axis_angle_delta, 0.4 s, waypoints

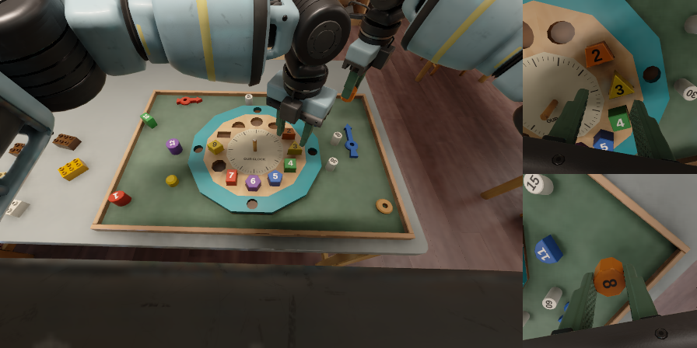R 658 -215 91, 1 0 -100, 76 -65 1, 30. L 509 -59 86, 0 0 -100, -51 -86 -1, 46. Base. Head 1 60. Camera 213 1 421, 50 1 -87, 2 -100 0

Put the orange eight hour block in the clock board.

right position: -7.3 12.0 1.5; rotation: -0.01 0.00 1.00 15.4; gripper: 2.4
left position: 3.9 15.3 0.3; rotation: -0.11 0.03 -0.99 2.5
base: 0.0 0.0 0.0
